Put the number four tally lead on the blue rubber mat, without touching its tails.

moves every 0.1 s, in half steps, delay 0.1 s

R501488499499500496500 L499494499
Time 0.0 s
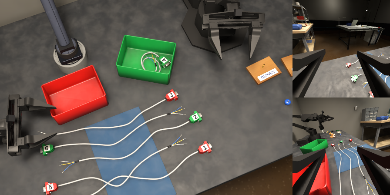C565 R434707330599510511511500401066 L546688361501515401400492498066

L497492500497504497500
L492494500496510493497
L482498504496518484500
L470508509499528479497
L463518513502534470500
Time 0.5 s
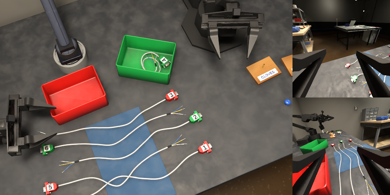C565 R434707330599510511511500401066 L544687361495513401400497505060

L460522516502538465500
L460520516501540463500
L460518516499540465495
L462520515499540467500
L462522515501540469500
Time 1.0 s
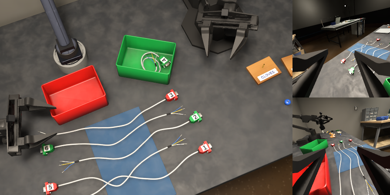C565 R434707330599510511511500401066 L537690364475515404406520528055

L460520516502540470500
L460518516502540470495
L459514515501540469500
L460510513499542467500
L460508513498542466500
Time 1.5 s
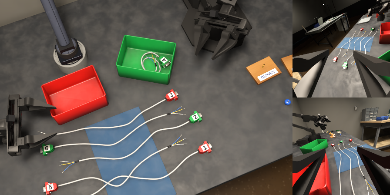C565 R434707330599510511511500401066 L529695368455524414423539551050

L459508515498542466495
L459508515499542467500
L459508515499542467500
L459508515499544467500
L460508513498544466495
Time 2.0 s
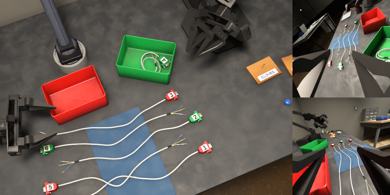C565 R434707330599510511511500401066 L521698371440536428450553568045

L460510513498544466500
L460510513498542466500
L462510512498542466500
L462510512496542465495
L462510512496542465500
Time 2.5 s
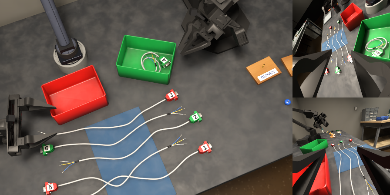C565 R434707330599510511511500401066 L513701375432550447484561577036

L463510511496542465497
L463510511498542466500
L464510512498542466500
L464510512496542467500
L463508511495542466495
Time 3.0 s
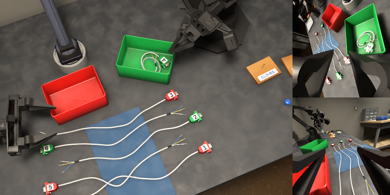C565 R434707330599510511511500401066 L507705379433565465520561576032

L463508511495542466500
L462510509495542466500
L462510509495544466500
L459510509495544466497
L459512509496544467500
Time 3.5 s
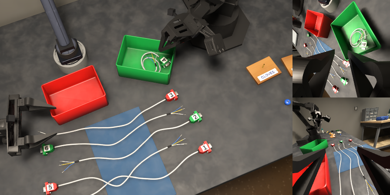C565 R434707330599510511511500401066 L500708382442580482554554565024

L460512511498542466500
L463514511498542466500
L464514509496542467500
L467516509496544467500
L467520509496544467500
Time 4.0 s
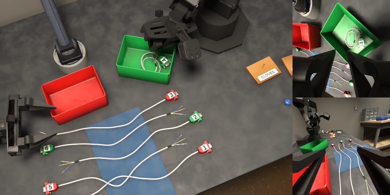C565 R434707330599510511511500401066 L494712384459591495580539546024

L467526509496540467500
L467538509496536470500
L470544506496528479500
L473546501
L477536497
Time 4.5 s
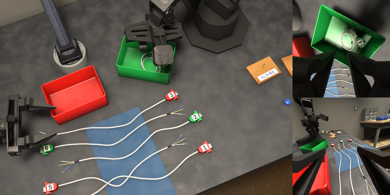C565 R434707330599510511511500401066 L489720387477597502595522525024

L485524495499504499500
hold
hold
hold
hold
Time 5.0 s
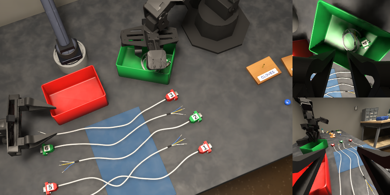C565 R434707330599510511511500401066 L487723386478598502595521523024

L497504500
L496520504497502500500
L496540507
L494558511497502500500
L494568511497502500500
L491568508499502499500
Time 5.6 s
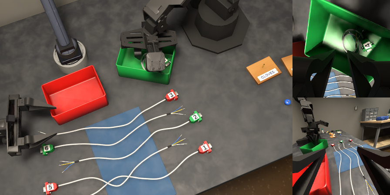C565 R434707330599510511511500401066 L487729387478598501595521522024

L490566507
L490560504
L491552503
L494538503
hold
